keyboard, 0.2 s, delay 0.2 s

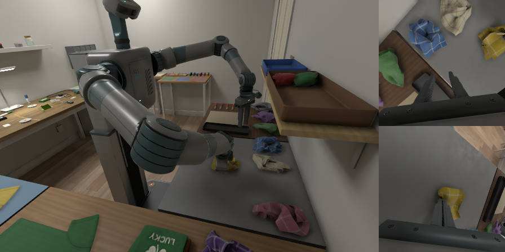R 127 594 693, 9 87 49, 15 -50 85, 2. L 292 496 958, 0 100 0, -77 0 -64, 45. Camera 1377, -2 46 89, 100 5 0

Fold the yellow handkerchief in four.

R> s1 k2 j1 z15 L> a1 f1 s2 e2
